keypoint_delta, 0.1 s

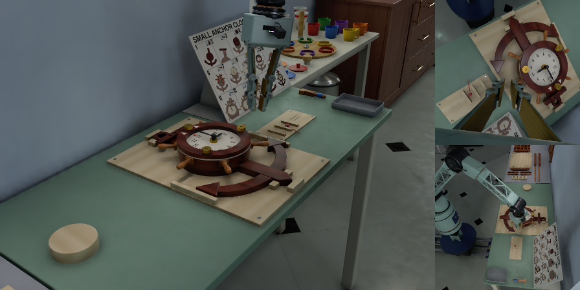R 106 537 1288, -11 98 -18, -96 -15 -23, 18. Base. Camera 657, -1 46 89, 100 1 0

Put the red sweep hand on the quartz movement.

R540510539488494473486495499 B500500500
